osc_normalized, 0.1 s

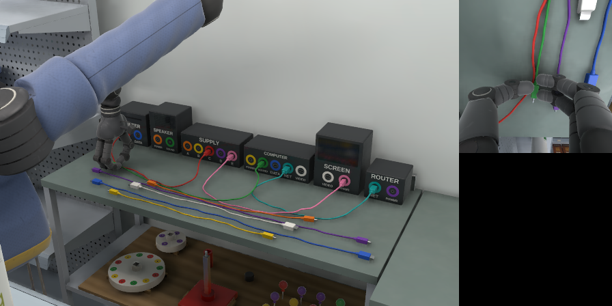R 613 177 13, 1 1 -100, -99 -14 -1, 3, tips 0 -14 159, 15 10 160, -15 13 161. Base. Camera -395 -1181 824, 68 60 -42, 65 -76 -2

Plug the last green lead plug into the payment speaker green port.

[0.002, -0.026, 0.043, 0.000, 0.000, 0.000, 1.00, 0.000, 0.000, 0.000, 0.000, 0.000, 0.000, 0.000, 0.000, 0.000, 0.000, 0.000, 0.000]
